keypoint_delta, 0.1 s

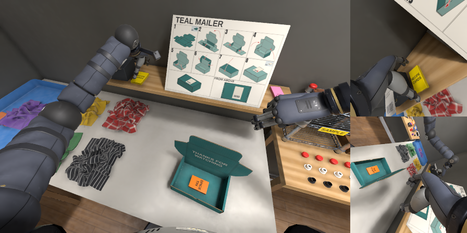R 287 344 252, 0 94 34, -100 0 0, 61, tips 15 9 124, 24 85 125, 6 85 125, -10 40 66, -21 39 60. L -164 373 601, -29 95 12, -31 2 -95, 96, tips 15 12 123, 23 -106 124, 6 -106 126, -10 -40 66, -21 -39 60. Base. Head 0 50. Camera 736, 0 77 64, 100 0 0

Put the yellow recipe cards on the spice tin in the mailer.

R500500500t500500500i500500500m500500500r500500500l500500500 L492518511498500501502500500t500500500i500500500m500500500r500500499l500500500 B500500500 E499499
